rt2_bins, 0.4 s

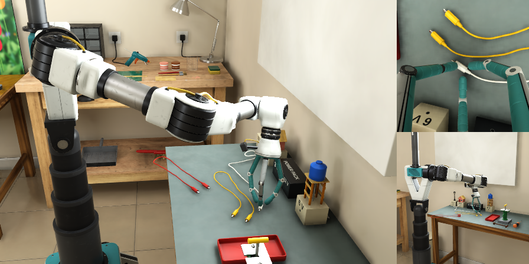R 586 -332 23, -17 -24 -96, 57 77 -29, 22, tips 0 -17 200, 15 9 200, -15 9 199. Camera 106 -1204 703, 27 87 -41, 96 -29 1

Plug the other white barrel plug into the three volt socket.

0 124 123 124 128 128 128 223 128 128 128 128 128 128 128 128 128
